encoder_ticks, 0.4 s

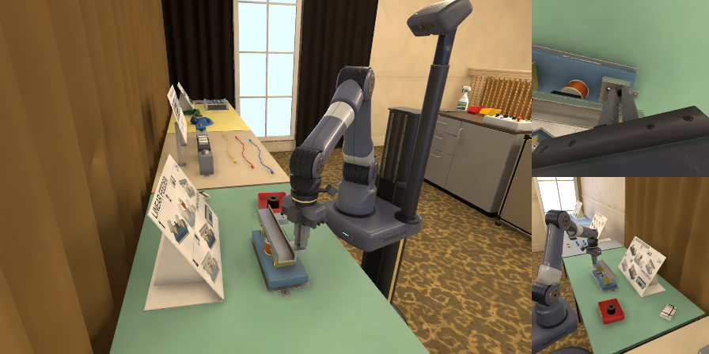R joints -28 34 80 0 66 14, 481 223 120, 0 0 -100, -25 97 0, 9. Torso joints 492. Base. Camera 900 779 586, -45 -81 -38, -88 48 2
1731,2435,2953,2048,2804,2202,9,492,0,0,2048

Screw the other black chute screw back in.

1730,2435,2951,2046,2805,2792,0,492,0,0,2048
